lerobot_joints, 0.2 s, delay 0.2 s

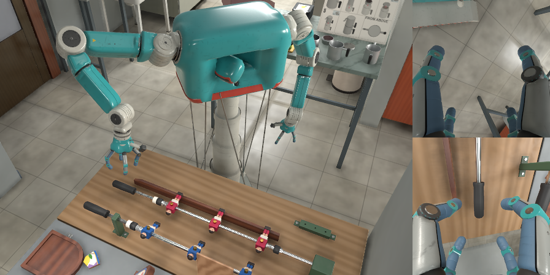R joints 59 111 -100 134 -123 48 -41, 260 -505 979, 18 -16 -97, 3 -99 17, 77, tips 0 -45 123, 45 0 123, 0 45 123, -45 0 123. L joints -27 35 -44 77 -154 50 -116, -69 358 588, -33 0 -94, -75 -61 27, 126, tips 0 73 123, 73 0 123, 0 -73 123, -73 0 123. Torso joints 570. Base. Camera 1241 -458 2032, -68 19 -70, 29 96 -1
{"right_j1.pos": 59.5, "right_j2.pos": 111.3, "right_j3.pos": -100.4, "right_j4.pos": 134.4, "right_j5.pos": -123.4, "right_j6.pos": 47.9, "right_j7.pos": -40.6, "right_grip.pos": 61, "right_thumb_x.pos": 0.0, "right_thumb_y.pos": -45.4, "right_thumb_z.pos": 122.9, "right_index_x.pos": 45.4, "right_index_y.pos": 0.0, "right_index_z.pos": 122.8, "right_middle_x.pos": 0.0, "right_middle_y.pos": 44.9, "right_middle_z.pos": 122.9, "right_ring_x.pos": -44.9, "right_ring_y.pos": 0.0, "right_ring_z.pos": 122.9, "left_j1.pos": -26.7, "left_j2.pos": 35.2, "left_j3.pos": -44.1, "left_j4.pos": 76.7, "left_j5.pos": -154.4, "left_j6.pos": 49.7, "left_j7.pos": -116.3, "left_grip.pos": 100, "left_thumb_x.pos": 0.0, "left_thumb_y.pos": 72.7, "left_thumb_z.pos": 123.1, "left_index_x.pos": 72.8, "left_index_y.pos": 0.0, "left_index_z.pos": 123.1, "left_middle_x.pos": 0.0, "left_middle_y.pos": -72.8, "left_middle_z.pos": 123.1, "left_ring_x.pos": -72.8, "left_ring_y.pos": 0.0, "left_ring_z.pos": 123.1, "t1.pos": 569.9, "forward.pos": 0.0, "left.pos": 0.0, "turn_left.pos": 0.0}

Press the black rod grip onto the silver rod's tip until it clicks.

{"done": true}
